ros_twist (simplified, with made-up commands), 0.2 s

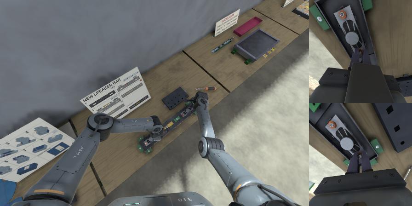R 524 -352 37, 0 0 -100, 99 10 0, 13. L 311 -24 37, 0 0 -100, 100 3 0, 13. Base. Head -4 68. Camera 217 -4 945, 38 -3 -93, -7 -100 0

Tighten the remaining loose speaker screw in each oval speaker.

right_twist: {linear: {x: -0.001, y: 0.000, z: 0.008}, angular: {x: 0.00, y: 0.00, z: 2.06}}
right_gripper: {position: 0.012}
left_twist: {linear: {x: 0.000, y: -0.001, z: 0.002}, angular: {x: 0.01, y: 0.00, z: 1.59}}
left_gripper: {position: 0.013}
cmd_vel: {linear: {x: 0.000, y: 0.000}, angular: {z: 0.00}}
head: {pan: 0.00, tilt: 0.00}
